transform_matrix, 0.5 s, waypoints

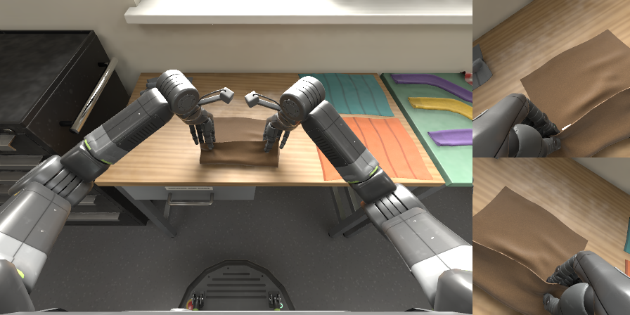R 476 -93 830, -35 17 -92, 93 -4 -36, 0, tips 15 45 122, 21 56 126, 4 57 124, -13 62 121, -28 55 109. L 492 78 831, -36 -14 -92, -93 4 36, 0, tips 15 -44 125, 21 -54 127, 3 -48 127, -13 -47 122, -27 -49 110. Base. Head 0 52. Camera 100 0 1338, 56 0 -83, 0 -100 0
right matrix: 0.096 0.932 -0.350 0.476 0.985 -0.038 0.170 -0.093 0.145 -0.361 -0.921 0.830; gripper: 0.000; thumb: 0.015 0.045 0.122; index: 0.021 0.056 0.126; middle: 0.004 0.057 0.124; ring: -0.013 0.062 0.121; little: -0.028 0.055 0.109
left matrix: 0.016 -0.931 -0.364 0.492 -0.989 0.039 -0.144 0.078 0.148 0.363 -0.920 0.831; gripper: 0.000; thumb: 0.015 -0.044 0.125; index: 0.021 -0.054 0.127; middle: 0.003 -0.048 0.127; ring: -0.013 -0.047 0.122; little: -0.027 -0.049 0.110
base: 0.000 0.000 0.000
head: 0.000 0.907

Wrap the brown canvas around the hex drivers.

right matrix: 0.113 0.878 -0.465 0.486 0.985 -0.036 0.171 -0.093 0.133 -0.477 -0.869 0.823; thumb: 0.017 0.050 0.121; index: 0.020 0.050 0.123; middle: 0.004 0.056 0.124
left matrix: 0.034 -0.879 -0.475 0.504 -0.991 0.033 -0.132 0.078 0.132 0.475 -0.870 0.824; thumb: 0.016 -0.057 0.120; index: 0.020 -0.041 0.122; middle: 0.004 -0.043 0.123; ring: -0.013 -0.048 0.122
head: -0.002 0.906
